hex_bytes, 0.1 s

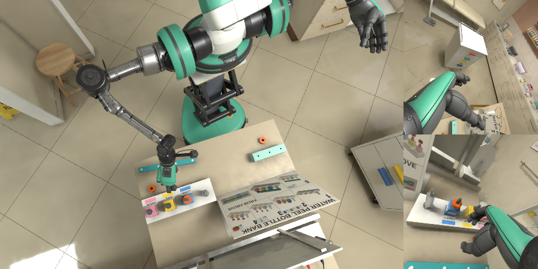R -122 960 71, 1 100 0, -10 0 -99, 50, tips 15 14 124, 24 79 125, 7 79 125, -10 41 66, -21 40 59. L 522 566 441, 4 34 -94, -88 -44 -19, 96, tips 15 12 123, 21 -106 124, 4 -106 125, -13 -107 122, -28 -104 102. Base. Camera 1110, 0 96 27, 100 0 0

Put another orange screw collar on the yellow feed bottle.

7AD80A81A7E88008D26AD800800800800800800800800800800800800800800800800800800800800800000800800800800800800800800800800800800800800800800800800
